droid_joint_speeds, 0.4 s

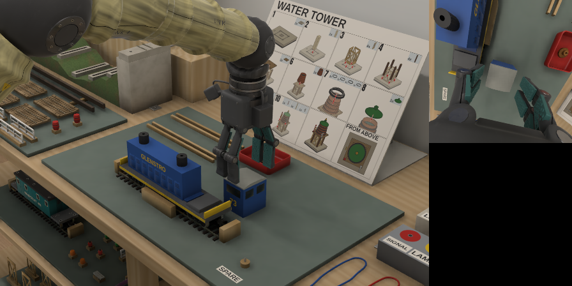R joints 134 3 36 81 -30 -65 109, 817 43 101, -1 0 -100, 93 36 -1, 74. Torso joints 440. Camera 393 -1005 734, 29 84 -46, 94 -33 -1

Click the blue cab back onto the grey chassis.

[-0.01, 0.00, 0.00, -0.01, 0.00, 0.00, -0.05, 0.34, 0.000]
